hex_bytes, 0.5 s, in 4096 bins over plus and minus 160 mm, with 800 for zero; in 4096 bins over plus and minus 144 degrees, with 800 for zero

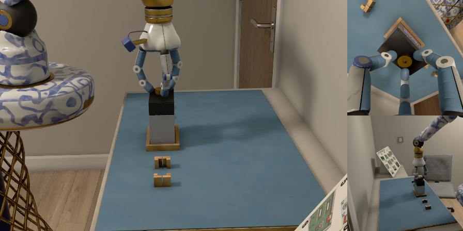R -36 325 973, 0 100 0, -28 0 96, 36, tips 0 -26 146, 22 13 147, -23 13 146. Camera 471, -1 38 93, 100 2 0

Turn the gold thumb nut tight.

8018037FA800802747DA38008587FD79E7C78018587D4800
